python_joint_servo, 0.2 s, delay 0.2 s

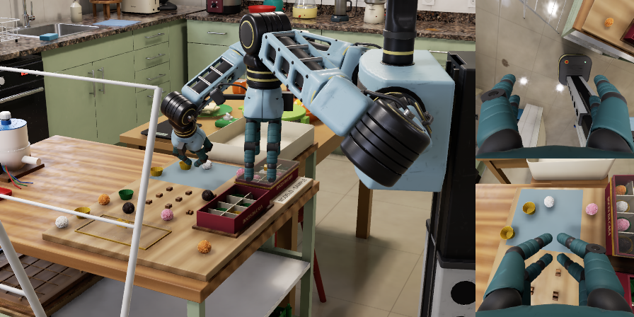R joints 105 26 -129 81 -94 94 65, 525 -303 110, -5 -65 -76, -97 21 -11, 6, tips 18 -11 131, 19 11 131, -19 11 131, -19 -11 131. L joints 150 79 -114 132 -58 108 -34, 302 280 313, 0 0 -100, 0 -100 0, 112, tips 19 66 131, 19 -66 131, -19 -66 131, -19 66 131. Torso joints 734. Base. Camera 223 1393 708, 10 -94 -33, -99 -11 0
right.servo_j([1.839, 0.451, -2.251, 1.410, -1.639, 1.642, 1.129])
right.gripper.move(0.006)
right.move_thumb(0.018, -0.011, 0.131)
right.move_index(0.019, 0.011, 0.131)
right.move_middle(-0.019, 0.011, 0.131)
right.move_ring(-0.019, -0.011, 0.131)
left.servo_j([2.611, 1.379, -1.986, 2.300, -1.012, 1.891, -0.597])
left.gripper.move(0.112)
left.move_thumb(0.019, 0.066, 0.131)
left.move_index(0.019, -0.066, 0.131)
left.move_middle(-0.019, -0.066, 0.131)
left.move_ring(-0.019, 0.066, 0.131)
torso.move(0.734)
base.move(0.000, 0.000, 0.000)

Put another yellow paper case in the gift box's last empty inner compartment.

right.servo_j([1.712, 0.561, -2.184, 1.076, -1.908, 1.290, 0.325])
right.move_index(0.019, 0.010, 0.131)
right.move_ring(-0.019, -0.010, 0.131)
left.servo_j([2.612, 1.377, -1.985, 2.298, -1.010, 1.892, -0.598])
torso.move(0.733)
